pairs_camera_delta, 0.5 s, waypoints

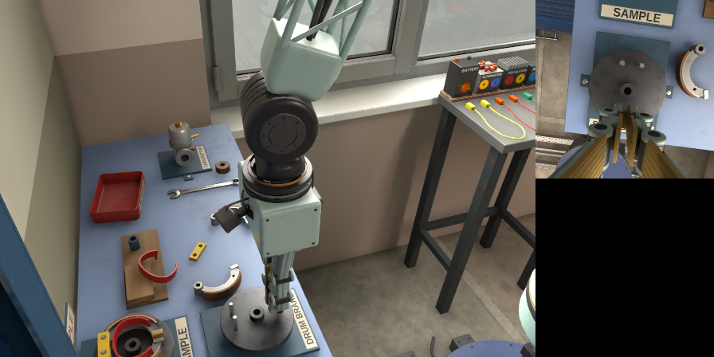R 15 191 748, 1 79 62, -29 -59 76, 5. Camera 694, -1 -79 -62

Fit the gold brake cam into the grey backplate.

position x=+0 y=+9 z=+7 grip=-5
